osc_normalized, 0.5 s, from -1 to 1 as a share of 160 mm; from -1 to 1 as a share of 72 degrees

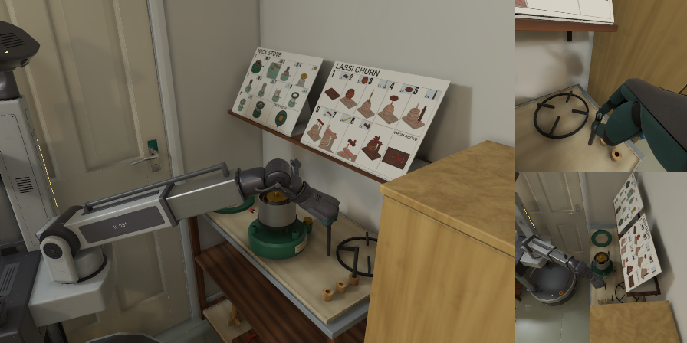R 778 -266 234, 33 31 -89, 73 -69 2, 0, tips 15 40 121, 16 61 122, 7 32 71, -8 28 64, -17 31 57. Base. Camera 291 -1097 845, 28 86 -43, 95 -33 -3

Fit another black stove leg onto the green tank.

[-0.065, 0.264, 0.088, -0.002, 0.000, 0.229, 1.00, 0.000, 0.000, 0.000, 0.000, 0.000, 0.000, -0.002, -0.001, -0.006, 0.000, 0.000, 0.000, 0.000, 0.000, 0.000, 0.000, 0.000, 0.000]
